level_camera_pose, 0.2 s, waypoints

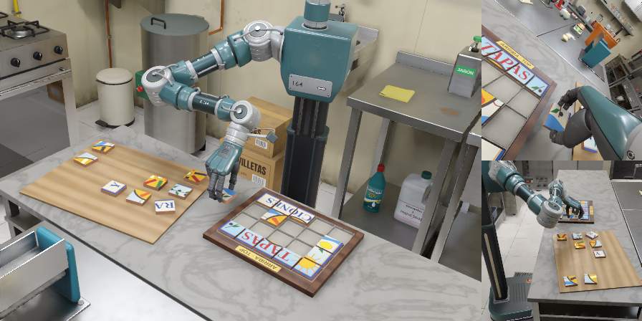R 8 829 1189, 0 100 -1, -56 -1 -83, 49, tips 15 15 125, 24 79 126, 7 79 125, -10 42 56, -22 42 51. Base. Camera 897, 3 52 85, 100 -6 0
R502707547500600499444499417049t500500500i500500500m500500500r500500500l500500500 B500500500

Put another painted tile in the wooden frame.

R516709545500600499442499418035t501515498i499492499m500493499l501500500
